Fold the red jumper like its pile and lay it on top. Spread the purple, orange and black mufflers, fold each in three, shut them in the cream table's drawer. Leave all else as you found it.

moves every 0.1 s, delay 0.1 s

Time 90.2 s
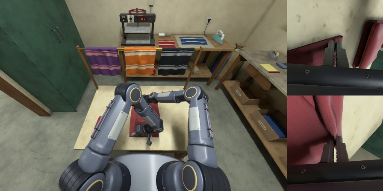C550 R481693394434566535429429500004e565603335 L480695320429571500429429500002e483585324 E500550

hold
hold
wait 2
R498500499
hold
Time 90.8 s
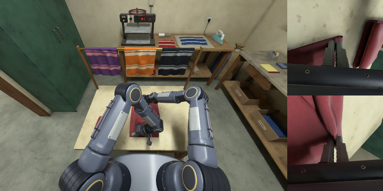C550 R481693394434566535429429500004e565603335 L480695320430571500429430500002e483585324 E500550

R499499499
hold
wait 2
R503499499 L502499499
R507498499 L505499499
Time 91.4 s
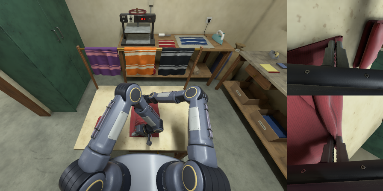C550 R480693394434566535429429500004e565603335 L480695320430571500429430500002e483585324 E500550

R509498499 L508499499
R508499499 L507499499
R505500499 L504500500
R502500499500500500507 L501500500501500500509
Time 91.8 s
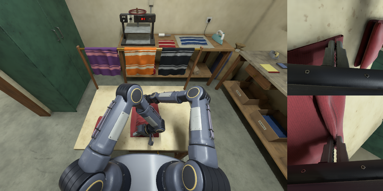C550 R484693394434566535429429500004e568603335 L483695320430571500429430500002e485586324 E500550

R499499499 L499499499
R497497500500500500519 L497497499500500500521
R495495500 L495496499
R495495499 L495495499
